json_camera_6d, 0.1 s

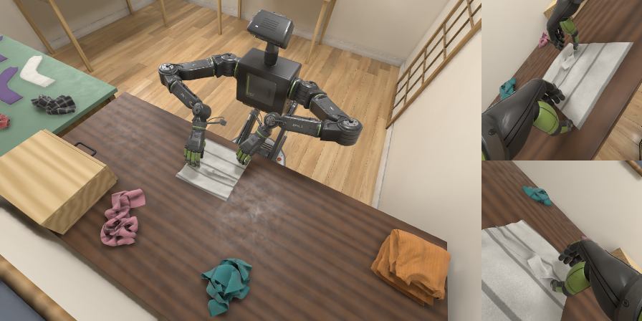R -191 -1 987, -9 75 66, -17 64 -75, 45, tips 15 17 124, 21 77 125, 4 77 125, -13 78 122, -27 79 109. L 24 -21 1023, -9 58 81, 81 -43 40, 45, tips 15 -16 125, 21 -77 125, 4 -77 125, -12 -77 122, -28 -79 109. Base. Camera 886, 5 -56 -83
{"right": {"position": [-0.191, -0.001, 0.987], "rotation": [0.981, 0.180, -0.071, -0.171, 0.642, -0.747], "gripper": 0.045, "thumb": [0.015, 0.017, 0.124], "index": [0.021, 0.077, 0.125], "middle": [0.004, 0.077, 0.125], "ring": [-0.013, 0.078, 0.122], "little": [-0.027, 0.079, 0.109]}, "left": {"position": [0.024, -0.021, 1.023], "rotation": [-0.585, -0.687, 0.432, 0.807, -0.434, 0.402], "gripper": 0.045, "thumb": [0.015, -0.016, 0.125], "index": [0.021, -0.077, 0.125], "middle": [0.004, -0.077, 0.125], "ring": [-0.012, -0.077, 0.122], "little": [-0.028, -0.079, 0.109]}, "base": [0.000, 0.000, 0.000]}

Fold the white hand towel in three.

{"right": {"position": [-0.189, -0.011, 0.990], "rotation": [0.984, 0.169, -0.056, -0.155, 0.660, -0.735], "gripper": 0.045, "thumb": [0.015, 0.017, 0.124], "index": [0.021, 0.077, 0.125], "middle": [0.004, 0.077, 0.125], "ring": [-0.013, 0.078, 0.122], "little": [-0.027, 0.079, 0.109]}, "left": {"position": [0.023, -0.021, 1.023], "rotation": [-0.584, -0.687, 0.432, 0.807, -0.434, 0.402], "gripper": 0.045, "thumb": [0.015, -0.016, 0.125], "index": [0.021, -0.077, 0.125], "middle": [0.004, -0.078, 0.126], "ring": [-0.012, -0.077, 0.122], "little": [-0.028, -0.079, 0.109]}, "base": [0.000, 0.000, 0.000]}
